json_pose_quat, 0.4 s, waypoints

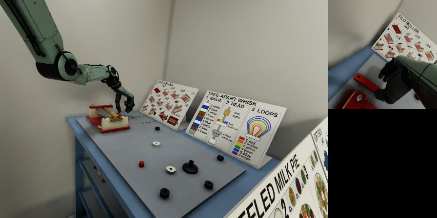R 650 354 72, 0 0 -100, 100 -3 0, 34, tips 20 30 149, 31 83 150, 8 83 150, -13 49 80. Base. Camera 123 -541 370, 68 69 -25, 73 -68 13
{"arm": {"position": [0.650, 0.354, 0.072], "rotation": [0.001, -0.716, -0.698, -0.002], "gripper": 0.034, "thumb": [0.020, 0.030, 0.149], "index": [0.031, 0.083, 0.150], "middle": [0.008, 0.083, 0.150], "ring": [-0.013, 0.049, 0.080]}, "base": [0.000, 0.000, 0.000]}

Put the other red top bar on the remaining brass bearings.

{"arm": {"position": [0.649, 0.354, 0.030], "rotation": [-0.002, -0.719, -0.695, 0.002], "gripper": 0.037, "thumb": [0.020, 0.028, 0.149], "index": [0.031, 0.085, 0.150], "middle": [0.008, 0.085, 0.150]}}
